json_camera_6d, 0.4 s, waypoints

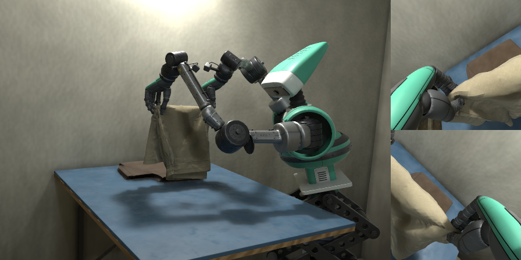R 45 -80 1694, -4 99 15, -65 -14 74, 1, tips 16 33 124, 22 50 125, 4 50 126, -13 47 122, -27 49 109. L -131 -69 1585, -7 99 14, 63 15 -77, 1, tips 19 -42 122, 20 -60 126, 4 -56 125, -12 -51 122, -28 -52 110. Base. Camera 1270, 5 -99 -15
{"right": {"position": [0.045, -0.080, 1.694], "rotation": [-0.755, 0.069, -0.652, -0.654, -0.145, 0.742], "gripper": 0.001, "thumb": [0.016, 0.033, 0.124], "index": [0.022, 0.050, 0.125], "middle": [0.004, 0.050, 0.126], "ring": [-0.013, 0.047, 0.122], "little": [-0.027, 0.049, 0.109]}, "left": {"position": [-0.131, -0.069, 1.585], "rotation": [0.777, -0.033, 0.628, 0.625, 0.152, -0.765], "gripper": 0.001, "thumb": [0.019, -0.042, 0.122], "index": [0.020, -0.060, 0.126], "middle": [0.004, -0.056, 0.125], "ring": [-0.012, -0.051, 0.122], "little": [-0.028, -0.052, 0.110]}, "base": [0.000, 0.000, 0.000]}

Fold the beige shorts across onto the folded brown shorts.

{"right": {"position": [0.046, -0.076, 1.664], "rotation": [-0.712, 0.073, -0.698, -0.701, -0.138, 0.700], "gripper": 0.000, "thumb": [0.019, 0.069, 0.107], "index": [0.018, 0.028, 0.114], "middle": [0.005, 0.037, 0.119], "ring": [-0.013, 0.047, 0.122], "little": [-0.027, 0.049, 0.109]}, "left": {"position": [-0.122, -0.064, 1.545], "rotation": [0.774, -0.032, 0.632, 0.629, 0.150, -0.763], "gripper": 0.000, "thumb": [0.020, -0.070, 0.107], "index": [0.020, -0.036, 0.116], "middle": [0.005, -0.045, 0.120], "ring": [-0.012, -0.050, 0.121], "little": [-0.028, -0.052, 0.110]}, "base": [-0.002, 0.000, -0.062]}
